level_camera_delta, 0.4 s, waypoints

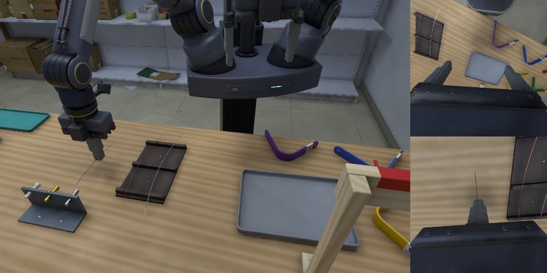R -287 432 487, -1 100 -2, 98 0 -22, 0. L 101 198 503, 0 100 0, 100 0 8, 110. Base. Camera 483, -2 62 78, 100 4 0

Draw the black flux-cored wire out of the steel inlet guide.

R464523514508500498500 L500500500 B500500500
